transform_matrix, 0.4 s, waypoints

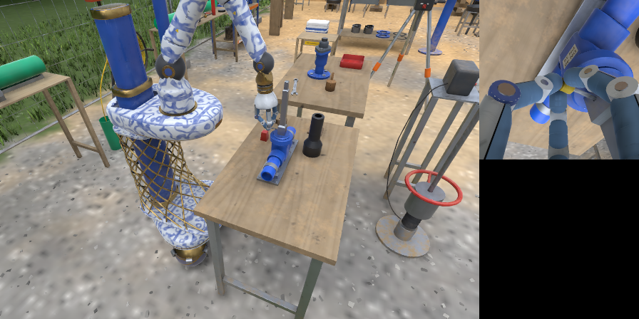R 432 76 859, 11 0 -99, 99 3 11, 6, tips 0 -5 145, 13 6 146, -11 5 146. Base. Camera 712 -793 1433, -33 70 -64, 91 41 -2
matrix: -0.031 0.994 0.105 0.432 1.000 0.031 0.002 0.076 -0.001 0.105 -0.994 0.859; gripper: 0.006; thumb: 0.000 -0.005 0.145; index: 0.013 0.006 0.146; middle: -0.011 0.005 0.146
base: 0.000 0.000 0.000

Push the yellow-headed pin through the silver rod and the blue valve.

matrix: -0.031 0.994 0.105 0.436 1.000 0.031 0.002 0.076 -0.002 0.105 -0.994 0.860; gripper: 0.000; thumb: 0.000 -0.004 0.144; index: 0.004 0.004 0.142; middle: -0.003 0.004 0.142
